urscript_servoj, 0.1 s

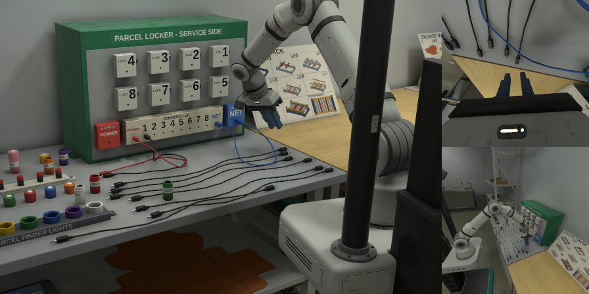R joints -11 41 89 -36 59 93, 658 2 95, 5 -50 -86, 88 44 -20, 21. Torso joints 448. Base. Camera -940 721 618, 90 -30 -33, -31 -95 2
servoj([-0.1912, 0.7130, 1.5544, -0.6257, 1.0268, 1.6204])
rq_move(207)
set_torso([0.448])
set_base([0.000, 0.000, 0.0000])

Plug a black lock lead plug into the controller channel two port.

servoj([-0.1528, 0.7121, 1.6130, -0.6516, 0.9017, 1.8240])
